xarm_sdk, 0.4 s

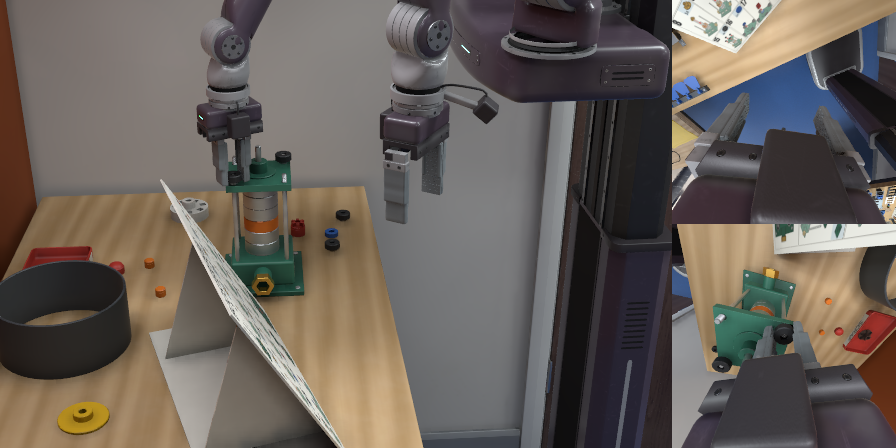R 513 -10 216, 0 0 -100, 91 41 0, 27. L 265 335 318, 0 0 -100, -57 -82 0, 94. Base. Camera 458 1505 855, -7 -90 -44, -100 8 -1
right.set_servo_cartesian([513.3, -10.2, 215.7, 179.8, -0.1, 114.3])
right.set_gripper_position(246)
left.set_servo_cartesian([265.5, 334.7, 318.2, -179.9, 0.3, -34.9])
left.set_gripper_position(850)
base.move(0.0, 0.0, 0.0)

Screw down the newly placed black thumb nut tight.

right.set_servo_cartesian([513.5, -9.6, 215.8, 180.2, -0.3, 62.8])
right.set_gripper_position(0)
left.set_servo_cartesian([265.6, 335.0, 318.1, -179.9, 0.3, -34.8])
